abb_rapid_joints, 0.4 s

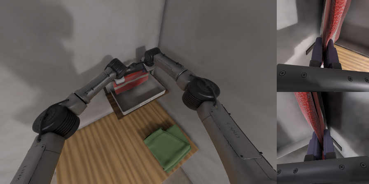R joints 85 13 -86 35 84 -63 -87, 792 -166 473, 39 15 -91, 85 31 42, 8. L joints 79 5 -75 56 50 -85 157, 716 37 474, 40 13 -91, -86 -28 -42, 8. Torso joints 577. Base. Camera 233 -14 958, 59 -11 -80, -19 -98 0
T_ROB_R: MoveAbsJ [85.2,12.8,-86.3,35.3,84.1,-62.9,-87.0], vmax, fine, tool0;
T_ROB_R: g_MoveTo 7.5;
T_ROB_L: MoveAbsJ [79.1,5.3,-75.4,56.5,50.3,-85.3,157.3], vmax, fine, tool0;
T_ROB_L: g_MoveTo 7.8;
Set_torso [576.7];
Set_base [0.0,0.0,0.0];

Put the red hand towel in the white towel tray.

T_ROB_R: MoveAbsJ [84.2,14.4,-89.7,38.6,85.5,-60.8,-85.4], vmax, fine, tool0;
T_ROB_R: g_MoveTo 4.3;
T_ROB_L: MoveAbsJ [76.8,5.7,-75.6,57.9,49.3,-84.7,159.0], vmax, fine, tool0;
T_ROB_L: g_MoveTo 4.2;
Set_base [-0.1,-0.1,0.0];
